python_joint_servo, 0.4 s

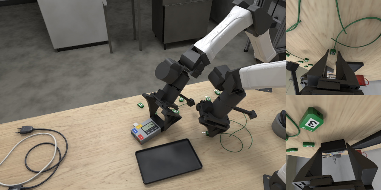R joints 45 38 84 15 84 -7, 441 101 20, 40 54 -74, -81 59 0, 75. L joints 53 3 126 42 113 67, 255 92 14, 40 12 -91, -28 96 0, 27. Camera 321 612 627, 24 -70 -67, -95 -30 -3
right.servo_j([0.789, 0.669, 1.473, 0.266, 1.469, -0.116])
right.gripper.move(0.075)
left.servo_j([0.920, 0.049, 2.205, 0.726, 1.970, 1.166])
left.gripper.move(0.027)

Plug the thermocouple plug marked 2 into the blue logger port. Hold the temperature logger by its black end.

right.servo_j([0.789, 0.669, 1.453, 0.292, 1.471, -0.114])
right.gripper.move(0.054)
left.servo_j([0.919, 0.049, 2.208, 0.720, 1.970, 1.166])
left.gripper.move(0.005)
